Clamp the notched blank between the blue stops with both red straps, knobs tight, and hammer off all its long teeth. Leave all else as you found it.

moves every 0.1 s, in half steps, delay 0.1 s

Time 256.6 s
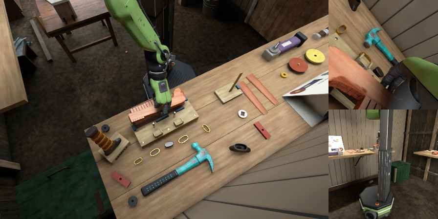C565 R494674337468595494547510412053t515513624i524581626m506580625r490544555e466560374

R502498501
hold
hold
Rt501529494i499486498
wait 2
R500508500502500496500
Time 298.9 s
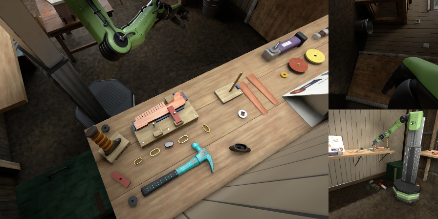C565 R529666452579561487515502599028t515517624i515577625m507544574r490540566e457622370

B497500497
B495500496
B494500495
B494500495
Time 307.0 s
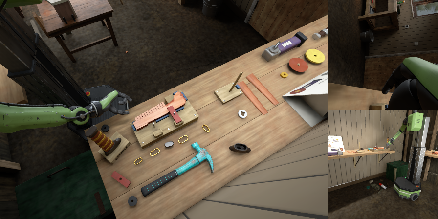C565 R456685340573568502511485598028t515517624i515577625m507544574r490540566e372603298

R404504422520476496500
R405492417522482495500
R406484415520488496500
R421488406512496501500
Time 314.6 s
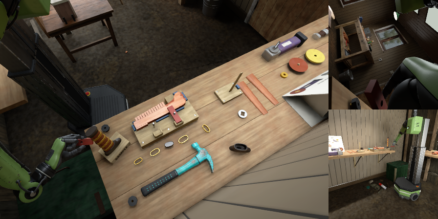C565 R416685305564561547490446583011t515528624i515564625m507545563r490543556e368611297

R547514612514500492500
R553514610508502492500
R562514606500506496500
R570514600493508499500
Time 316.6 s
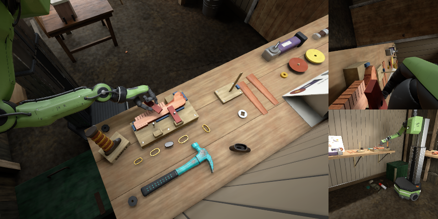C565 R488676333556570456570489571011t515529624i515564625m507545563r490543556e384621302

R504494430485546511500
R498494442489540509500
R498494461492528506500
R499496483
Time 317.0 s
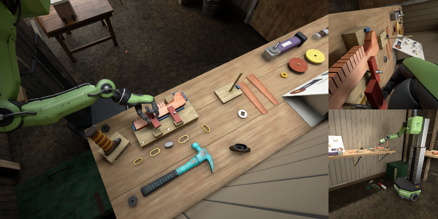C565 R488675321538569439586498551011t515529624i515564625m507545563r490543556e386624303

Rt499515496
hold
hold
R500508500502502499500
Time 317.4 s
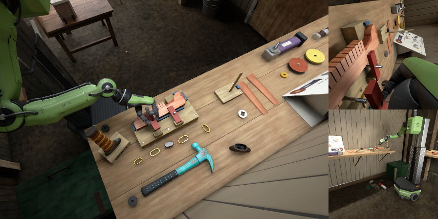C565 R488675320536569437587499549011t513529624i515564625m507545563r490543556e387625304

R500524500506502499500
R498530501t502515495
R498526501503500501500
R500514500
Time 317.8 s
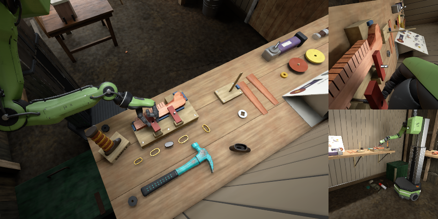C565 R488680320535571439588498548011t513529623i515564625m507545563r490543556e385629306

R500506500
hold
hold
R499500503502500499500
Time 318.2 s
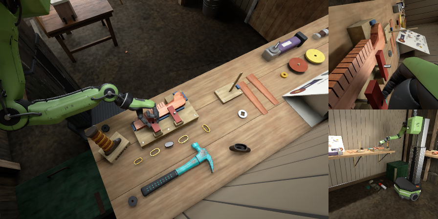C565 R488681319535571439588498548011t514529623i515564625m507545563r490543556e385630307

R499512503504504500500
R498526501507506501500
R500528500507504501500
R500522500
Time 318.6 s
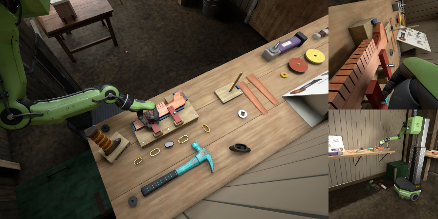C565 R488685320533573441589497545011t513529623i515564625m507545563r490543556e385632309

Rt503515496
R499502503
hold
hold
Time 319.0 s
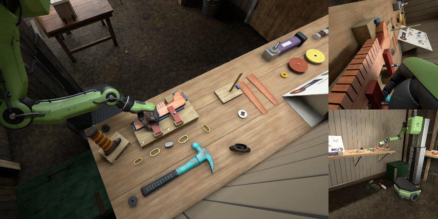C565 R488687320533574441589496545011t514529623i515564625m507545563r490543556e384634310

Rt502511498i502489497
Rt501504499i501496499
Rt500499500i500501500
Rt500498500i500502500
R500500500t500497500i500503500
Rt500496500i500504500
Rt501493500i500507500m500499505r500498504
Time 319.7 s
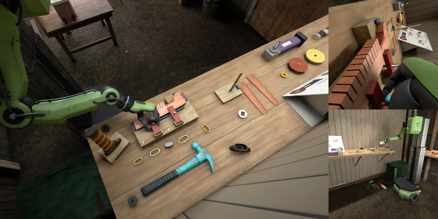C565 R488687320533574441589496545017t513525624i515568625m507545563r490543556e384634310

R500500500i500506500m500498507r500497506
Ri500504500m499499507r500497507
Rt501498501i500502500m499500506r500499506
R500496500
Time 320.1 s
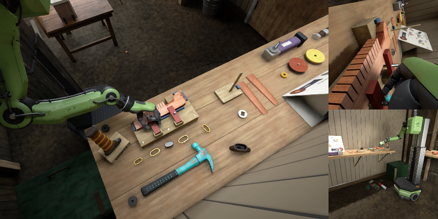C565 R488687320533574441589496545025t514519624i515575625m506543571r490540564e384634310

R500478500499500498500r500500502
R498456501498500496500t501496500i500504500m500500501r500500501
R493434505497500497500t501494500i500506500
R485428515495498498500t500494500
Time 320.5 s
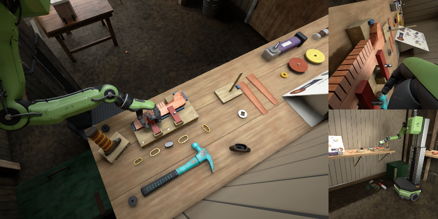C565 R487679320534573440589495545030t515515625i515578625m506543574r490540566e386627305

R459458546495492504500t500497500
R433498577496484511500
R418516591496482515500
R414512588496482515500
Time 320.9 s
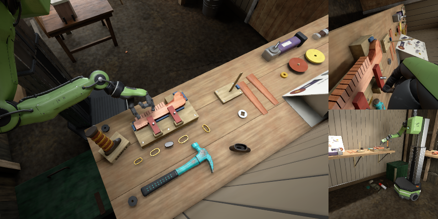C565 R478674331535573441585501552034t515513625i515581625m506543574r490540566e384623302

R427506572497484512500
R446504552498488510500
R471502528
R487502510501498502500
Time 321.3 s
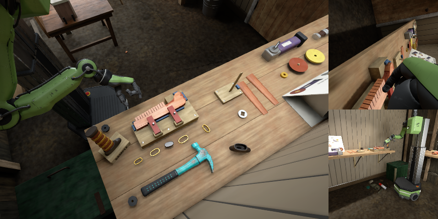C565 R465675345535574443579509560034t515513625i515581625m506543574r490540566e375632308

hold
hold
hold
hold
B500500495
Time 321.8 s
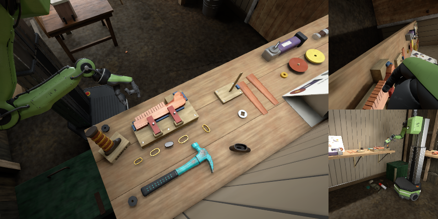C565 R464675345535575443579509561034t515513625i515581625m506543574r490540566e374632309

B500500482
R499500498 B500500463
B500500447
B500500437
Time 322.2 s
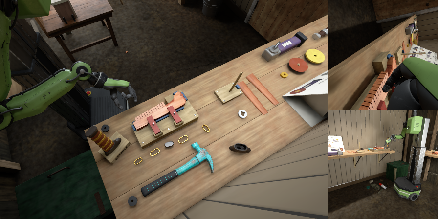C565 R459676338531575441583509555034t515513625i515581625m506543574r490540566e369632308

R499500498 B500500436
B500500442
B500500456
B500500474
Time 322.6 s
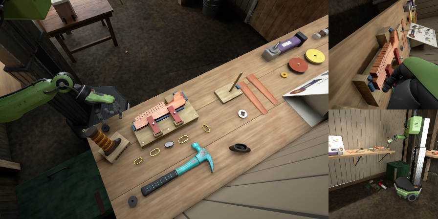C565 R443676319520575436592509539034t515513625i515581625m506543574r490540566e346631306

R502500503
hold
hold
hold
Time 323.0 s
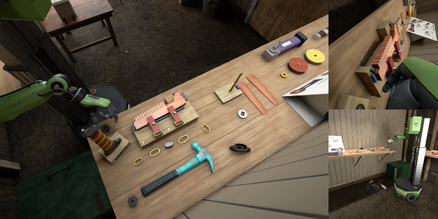C565 R441676318519575436592509537034t515513625i515581625m506543574r490540566e345632307

hold
R490510503510508500500
R478520508522520498500
R465530511534530498500
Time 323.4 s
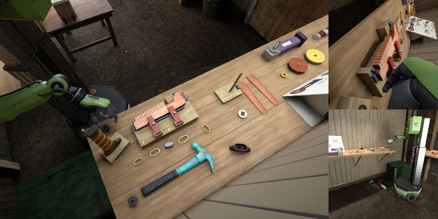C565 R439678319515579440595506532034t515513625i515581625m506543574r490540566e344631307

R457536514539536497500
R460532512536532496500
R472522510527526498500
R484512506514514499500
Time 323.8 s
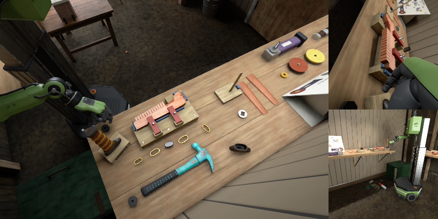C565 R432684322507590457599499512034t515513625i515581625m506543574r490540566e341628306

hold
hold
hold
R500518497503510500500
R501536494508518501500
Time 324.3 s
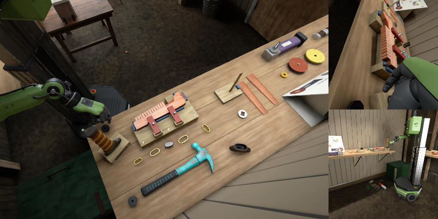C565 R431685322505592461600498508034t515513625i515581625m506543574r490540566e339628307

R502548496511520501500
R500550497510516502500
R502546499507510502500
R502538499
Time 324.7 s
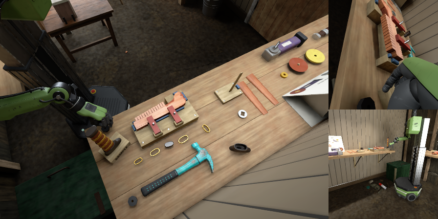C565 R430695321499594467600499494034t515513625i515581625m506543574r490540566e337638316

R502532499503500500500
R500526500
R498516501
R501506502
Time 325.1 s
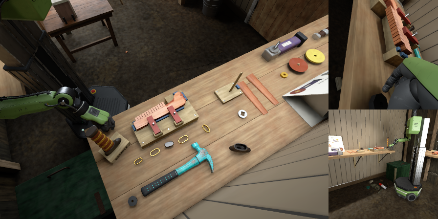C565 R431702321498595469600500494034t515513625i515581625m506543574r490540566e337641320

hold
R500500500t500505500i500496500
Rt500513500i500488500
Ri500488500
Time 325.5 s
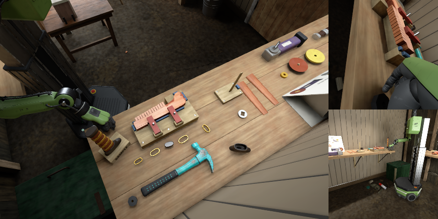C565 R431702321498595469600500494033t515514625i515580625m506543574r490540566e337641320

Rt500501500i500498500
Rt500506499i500494499m500500499r500500499
Rt501514497i502486497m500500497r500500497
Rt502522494i503479494m500500497
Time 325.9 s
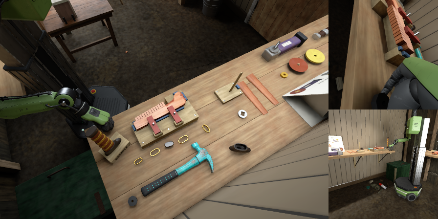C565 R431702321498595469600500494017t515524624i515570625m506543572r490540564e337641320

Rm500500497r500500497
Rt502521494i502479494m500500497r500500497
Rm500500497
Rm500500497r500500497
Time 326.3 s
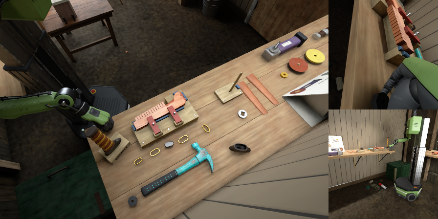C565 R431702321498595469600500494016t515525624i516569625m506543568r490540561e337641320

Rm500500497
Rm500500497r500501497
R500498500
R500484500m500501498
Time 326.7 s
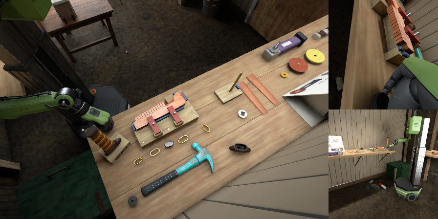C565 R431702321498595469600500494016t516525624i515569625m506543565r490541557e337641320

R500468500497500500500r500501499
R500450500496500498500
R500438500496500498500
R498434501487492503500m500501499r500501499
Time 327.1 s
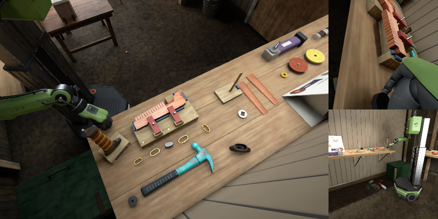C565 R431693321500594467600498494017t516525624i515569625m506544564r490542556e338635313

R497438503479484507500
R497452503479482509500
R497468503482486510500
R498484501489492506500
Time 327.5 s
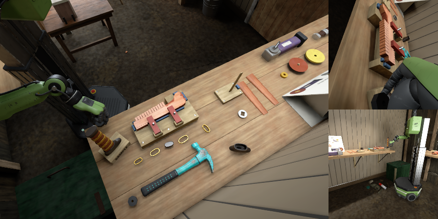C565 R430682321499589454600504505017t516525624i515569625m506545563r490543556e341631309

hold
hold
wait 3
B500500508
B500500522
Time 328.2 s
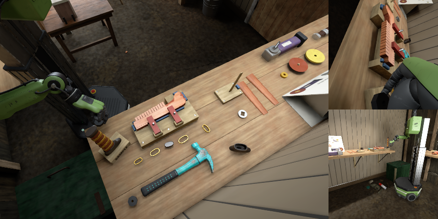C565 R430682321499588453600505506017t516525624i515569625m506545563r490543556e341632309

R501500502 B500500539
B500500553
B500500563
R501500502500498500500 B500500570
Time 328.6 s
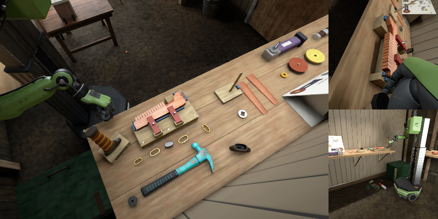C565 R441682331504588453598505518017t516525624i515569625m506545563r490543556e356632308

R501500502 B500500573
B500500573
B500500568
B500500560
